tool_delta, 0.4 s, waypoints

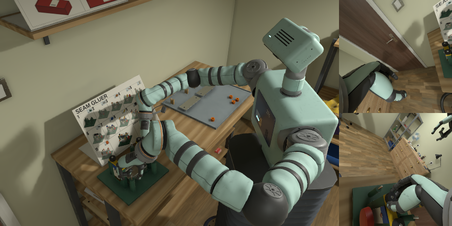R -99 835 858, 1 100 1, -11 1 -99, 18, tips 11 23 104, 21 54 105, 5 53 105. L -118 646 526, 0 100 0, 100 0 4, 21, tips 13 -16 104, 13 -62 105, 5 -37 62. Base. Camera 992, 0 61 79, 100 0 0

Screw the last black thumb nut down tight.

R501500500499501599483t506526490i498486495m499488494 L500500500500500500499t500500500i500500500m500500500 B500500500
